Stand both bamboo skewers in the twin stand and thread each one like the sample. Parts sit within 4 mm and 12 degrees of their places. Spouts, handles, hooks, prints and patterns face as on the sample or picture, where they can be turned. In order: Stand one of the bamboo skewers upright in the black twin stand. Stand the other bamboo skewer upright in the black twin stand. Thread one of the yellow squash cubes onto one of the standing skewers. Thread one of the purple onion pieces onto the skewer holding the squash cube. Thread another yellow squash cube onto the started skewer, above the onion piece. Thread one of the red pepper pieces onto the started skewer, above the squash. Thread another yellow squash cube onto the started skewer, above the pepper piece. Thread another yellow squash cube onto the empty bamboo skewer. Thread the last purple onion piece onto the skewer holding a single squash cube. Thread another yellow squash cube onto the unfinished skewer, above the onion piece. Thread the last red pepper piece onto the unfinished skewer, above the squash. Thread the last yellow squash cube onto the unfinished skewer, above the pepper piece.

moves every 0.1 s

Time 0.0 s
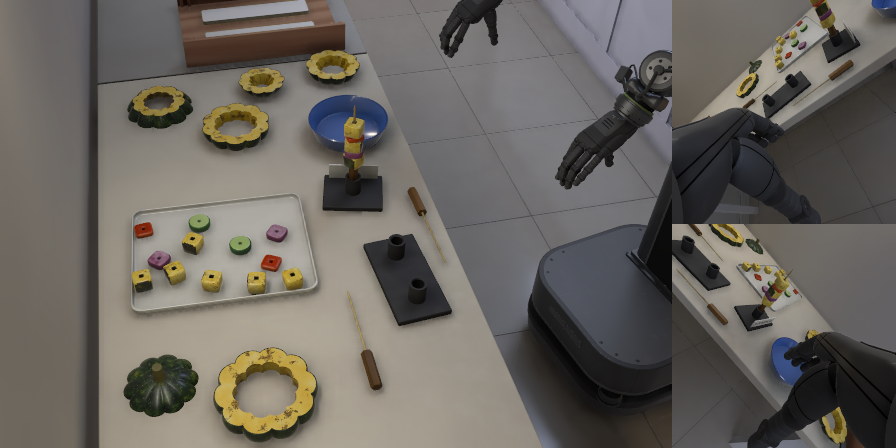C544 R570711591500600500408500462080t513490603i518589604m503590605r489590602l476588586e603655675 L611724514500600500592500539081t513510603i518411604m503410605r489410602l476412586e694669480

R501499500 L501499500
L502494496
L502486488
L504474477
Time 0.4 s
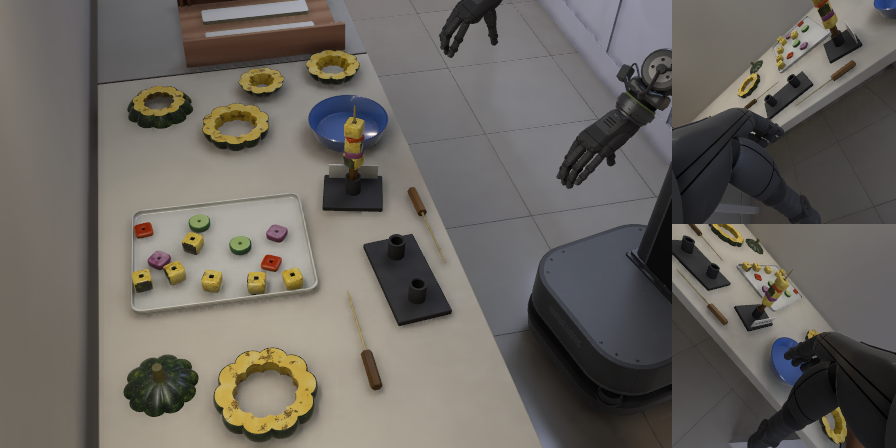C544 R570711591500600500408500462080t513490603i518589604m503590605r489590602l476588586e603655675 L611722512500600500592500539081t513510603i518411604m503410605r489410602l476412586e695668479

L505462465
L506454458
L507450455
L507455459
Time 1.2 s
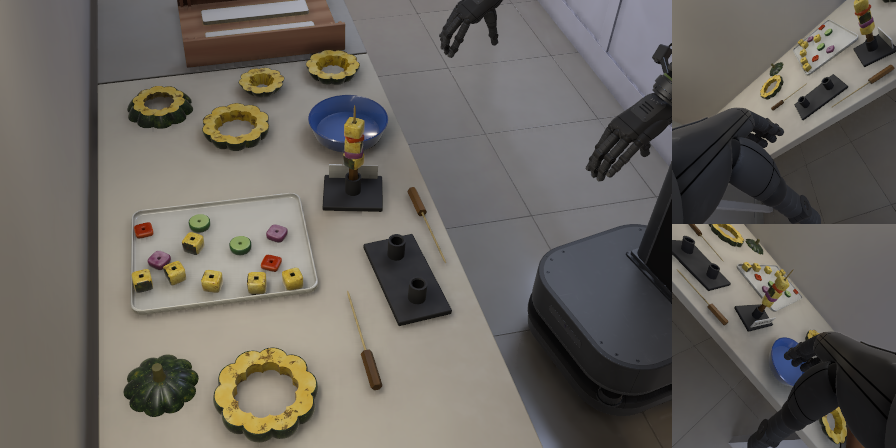C544 R570711591500600500408500462080t513490603i518589604m503590605r489590602l476588586e603655675 L614700492500600500592500539081t513510603i518411604m503410605r489410602l476412586e705652471

hold
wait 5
L502499502
hold
hold
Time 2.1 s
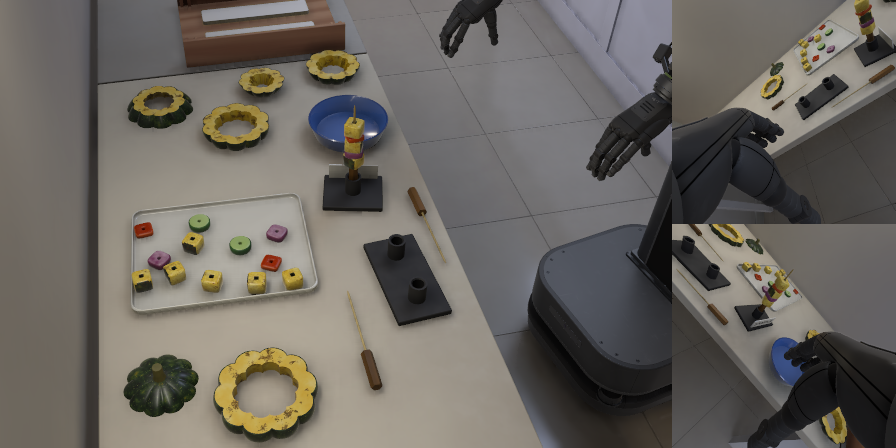C544 R570711591500600500408500462080t513490603i518589604m503590605r489590602l476588586e603655675 L614700492500600500592500539081t513510603i518411604m503410605r489410602l476412586e705652471

hold
hold
B503501502
B512503508
B525506516
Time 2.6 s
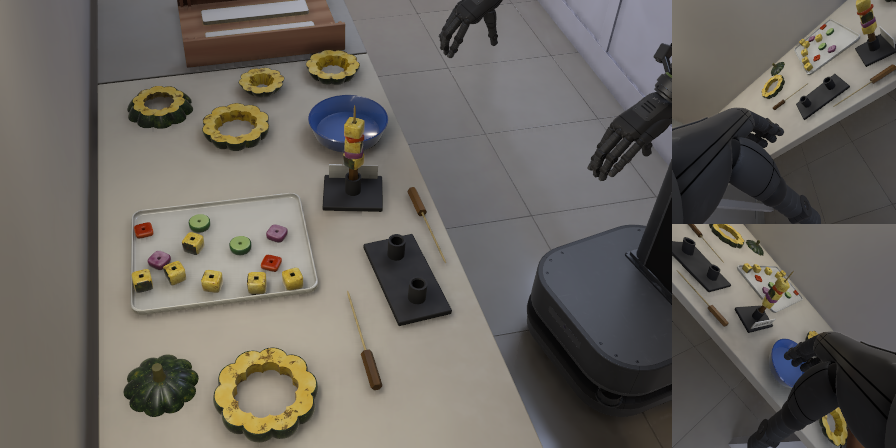C544 R569711590500600500408500461080t513490603i518589604m503590605r489590602l476588586e601655673 L614699491500600500592500539081t513510603i518411604m503410605r489410602l476412586e705652470

B536509523
L496503496 B544511528
B548513531
B549513531
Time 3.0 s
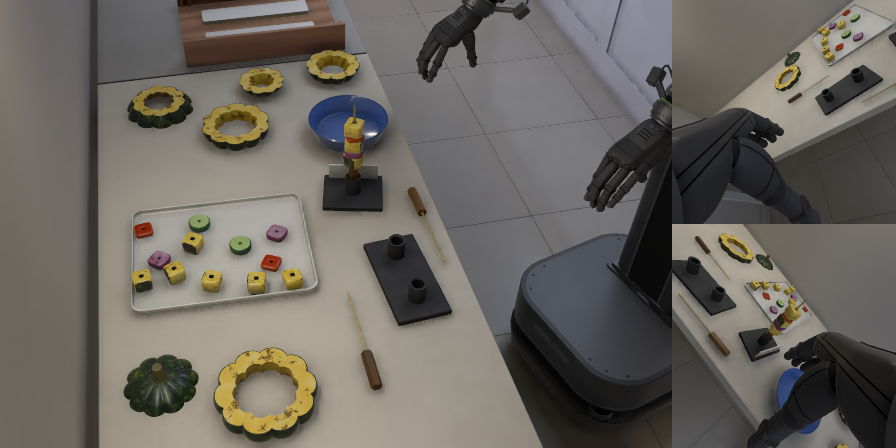C544 R555711568500600500411500454080t513490603i518589604m503590605r489590602l476588586e581655654 L607700472500600500589499546081t513510603i518411604m503410605r489410602l476412586e701652459

B546513529
B540511526
B531508521
B520505513
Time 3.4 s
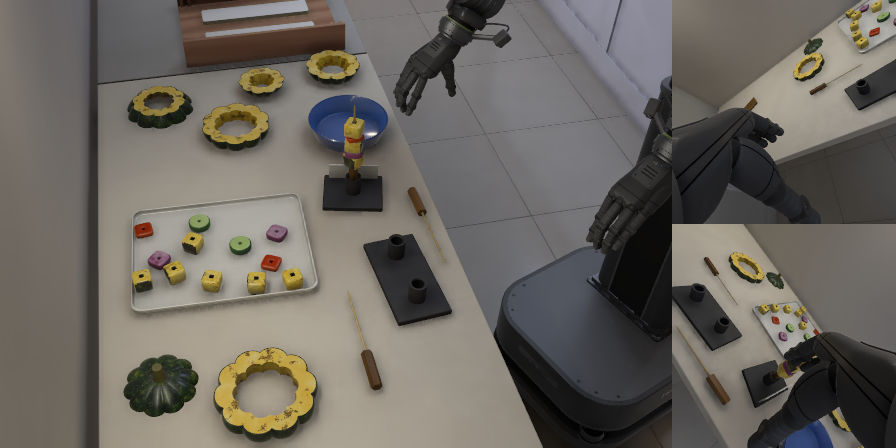C544 R545711545500600500415500447080t513490603i518589604m503590605r489590602l476588586e564655633 L604700454500600500585499553081t513510603i518411604m503410605r489410602l476412586e698652448

hold
hold
hold
hold
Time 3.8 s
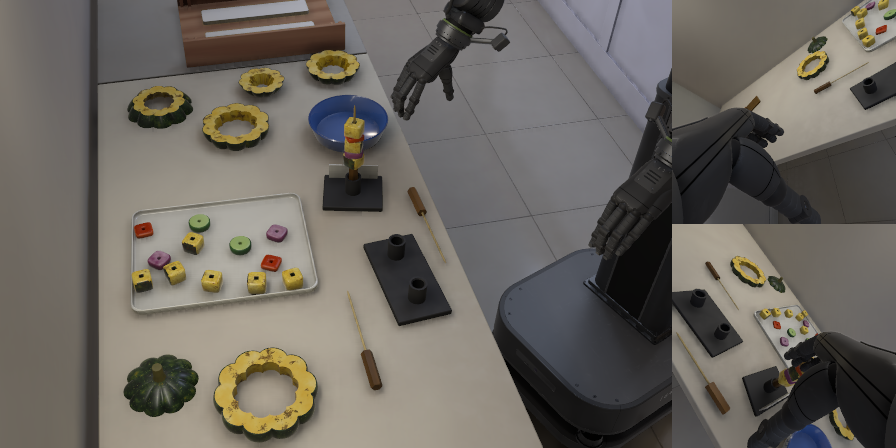C544 R545711543500600500416500446080t513490603i518589604m503590605r489590602l476588586e562655631 L604700453500600500584500554081t513510603i518411604m503410605r489410602l476412586e698652447

hold
hold
hold
hold
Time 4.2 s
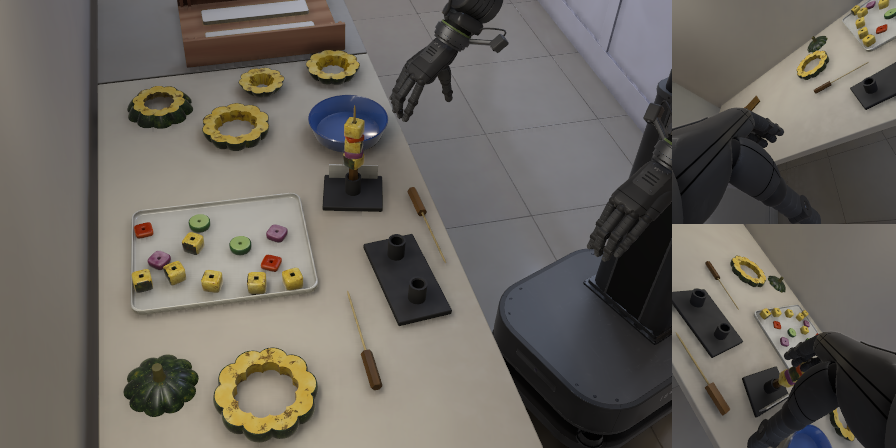C544 R544711542500600500416500446080t513490603i518589604m503590605r489590602l476588586e562655631 L603700452500600500584499554081t513510603i518411604m503410605r489410602l476412586e698652447

hold
hold
hold
hold
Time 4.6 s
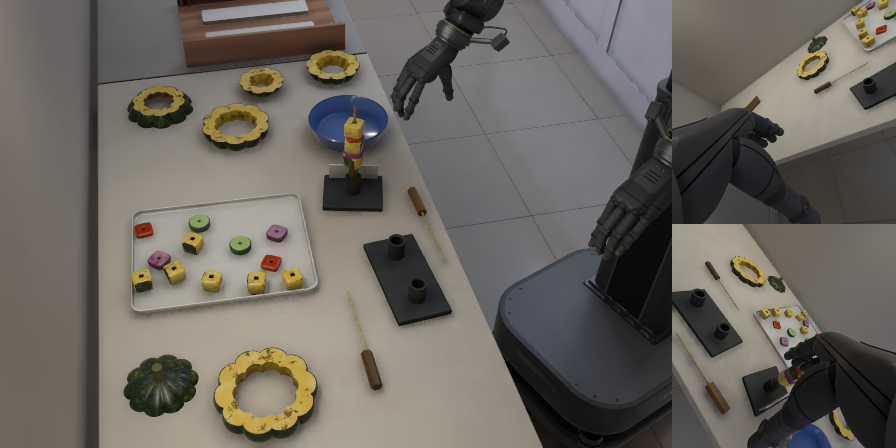C544 R544711543500600500416500446080t513490603i518589604m503590605r489590602l476588586e562655631 L604700452500600500584500554081t513510603i518411604m503410605r489410602l476412586e698652447

hold
Ri499500500m500493500r500498500
Ri497500500m500474495r500479500l501492504
Ri496500500m501455478r501454487l503466504
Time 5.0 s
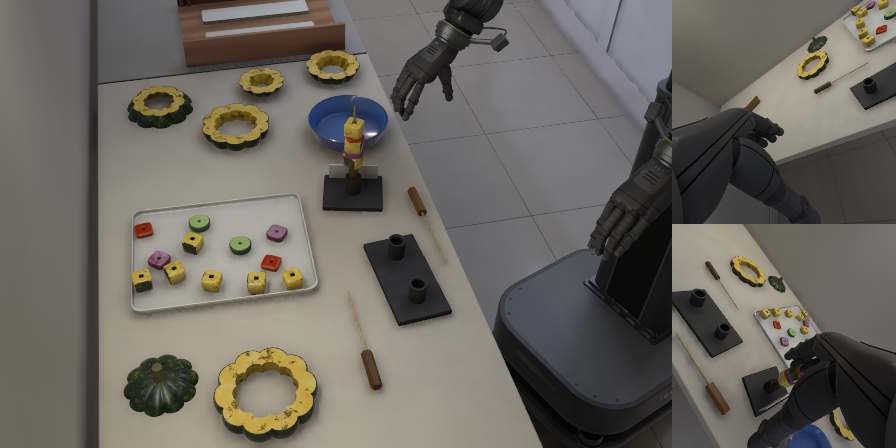C544 R544711543500600500416500446080t513490603i517589604m503579605r489584603l477586587e562655631 L604700452500600500584500554081t513510603i518411604m503410605r489410602l476412586e698652447

Ri496500500m502457461r502450465l506448486
Rm501475464r502468455l505457464
Rm501492480r501490469l503479463
Rm500499493r501499486l500498480
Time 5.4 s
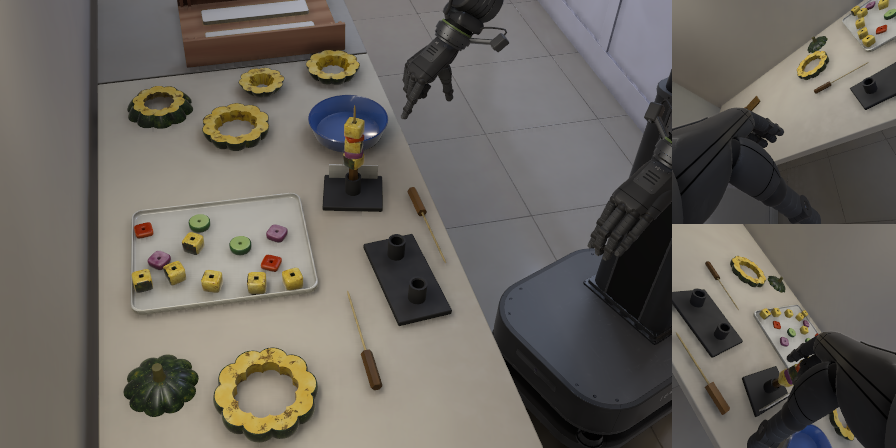C544 R544711543500600500416500446061t513489603i513589604m505537565r491534560l482532559e562655631 L604700452500600500584500554081t513510603i518411604m503410605r489410602l476412586e698652447

Rr500500496l500500494
R501501501t500503501i500493502l500500496
R500509498503502501500t500508501i500487501
R498520495507505502500t500511501i500485501
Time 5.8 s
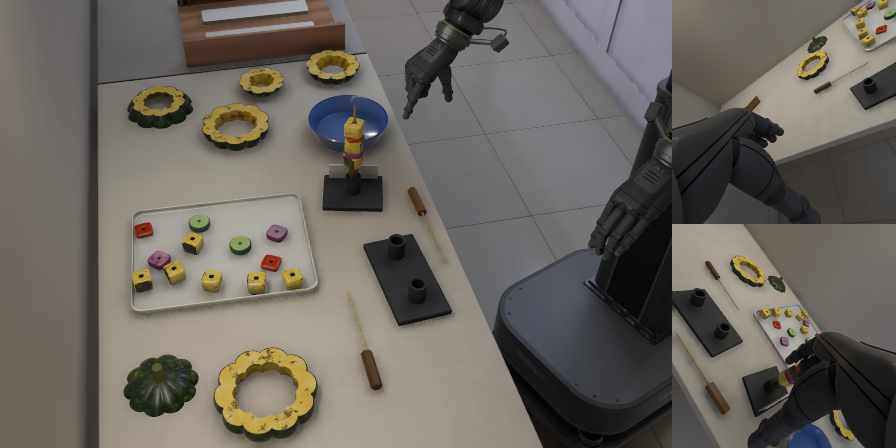C544 R544712543500600501415500447054t513493604i513582606m505537563r492534556l482532551e562655630 L604700452500600500584500554081t513510603i518411604m503410605r489410602l476412586e698652447

R496535491512509503500t500512501i500489500
R497546487516511503500t500511500i500489500e500523449
R499554482519513504500t500511500i500488500e500517434
R502556478520513505500t500510500i500496500e502510422
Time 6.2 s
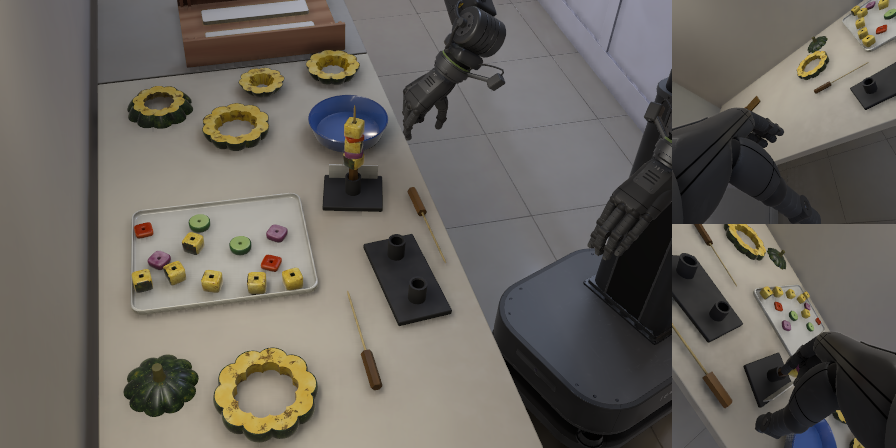C544 R543725539499599516410506457032t513507605i513566606m505537563r492534556l482532550e561661617 L604700452500600500584500554081t513510603i518411604m503410605r489410602l476412586e698652447

R504554474520513505500t500509500i500496500e506503413
R505548473519513505500t500501499i500495499m501500499e514503412
R503537476516511505500t501511498i502483496m501500498r500500498l501501498e520505424
R501526482511508504500t500502500i500499500m500499500r500500499l500501500e520505442
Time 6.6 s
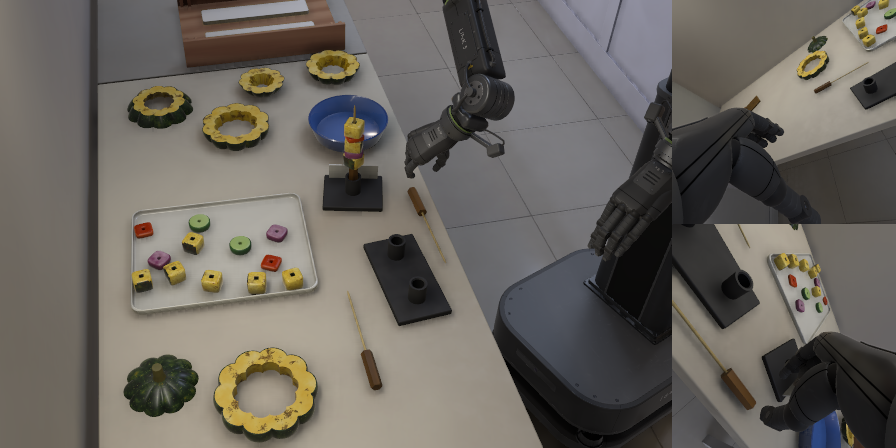C544 R544742532498593538405510472020t513515604i513558604m505537562r492534555l482533550e564663590 L604700452500600500584500554081t513510603i518411604m503410605r489410602l476412586e698652447

R500515490506505503500t500507500i500496500e515503465
Rt499498501i498508502m500500501r500500501l500500501
hold
hold
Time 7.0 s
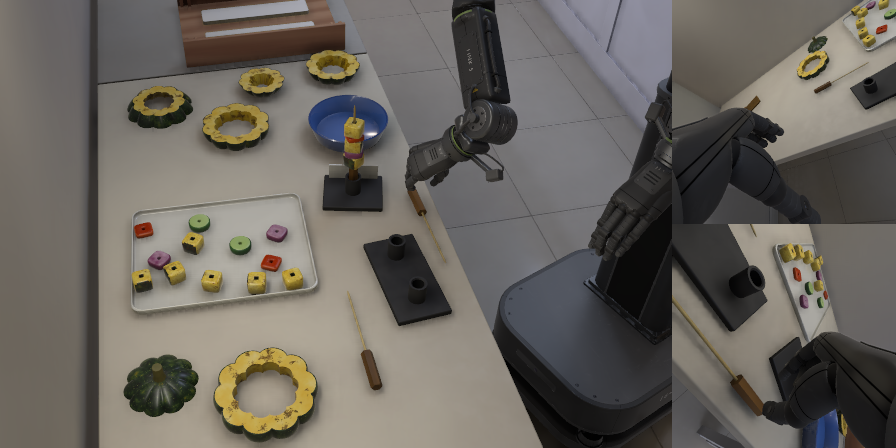C544 R544746529498590543403509477018t513518605i512560605m505536562r492534555l482533550e568664581 L604700452500600500584500554081t513510603i518411604m503410605r489410602l476412586e698652447

R501499501t500499500i500501500
hold
R501505501
R501515502
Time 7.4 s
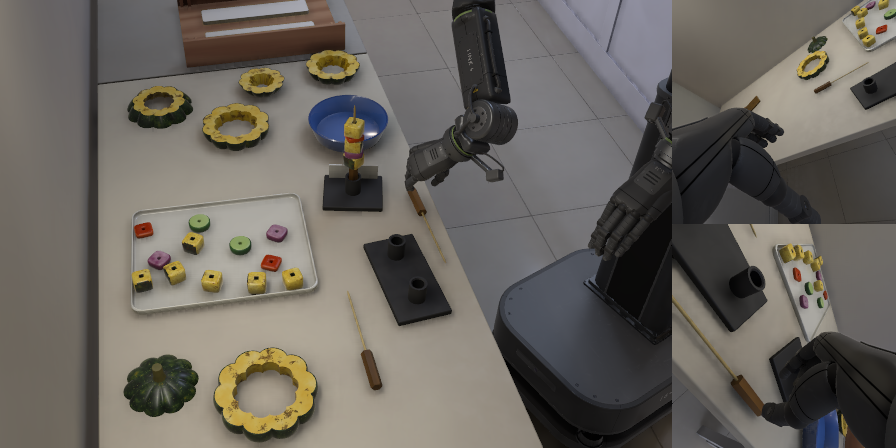C544 R544746529498590543403509477019t513517605i512561605m506537563r492534555l482533550e568664581 L604700452500600500584500554081t513510603i518411604m503410605r489410602l476412586e698652447

R501526502
R501534502
R500533502500500500500
R501529502
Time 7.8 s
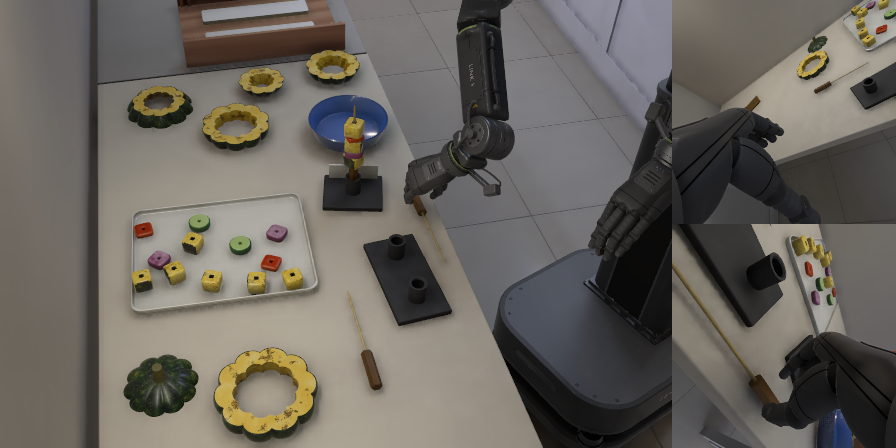C544 R544755529498590543403509477019t513517605i513561605m506537563r492534556l482533550e573670578 L604700452500600500584500554081t513510603i518411604m503410605r489410602l476412586e698652447

R501519502
hold
hold
R500501501i500501500
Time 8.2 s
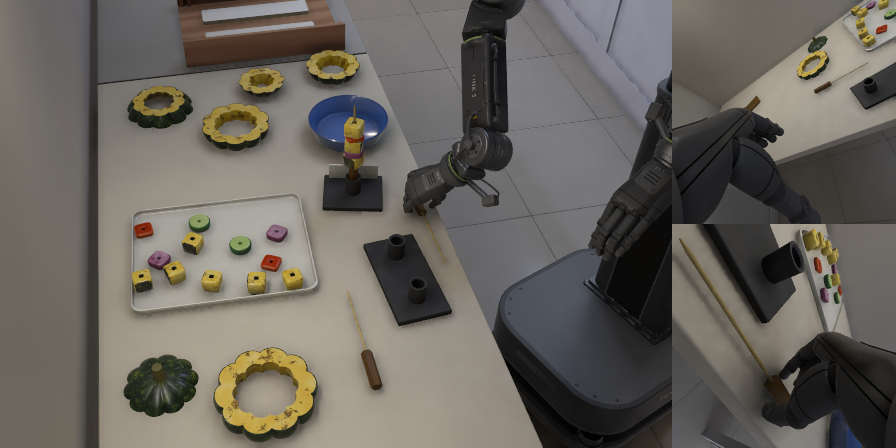C544 R544760529498590543403509477019t513517605i512561605m506537563r492534556l482533550e576672577 L604700452500600500584500554081t513510603i518411604m503410605r489410602l476412586e698652447

hold
hold
hold
R501501502t500504500i501497500
R501502502t500506500i501496500
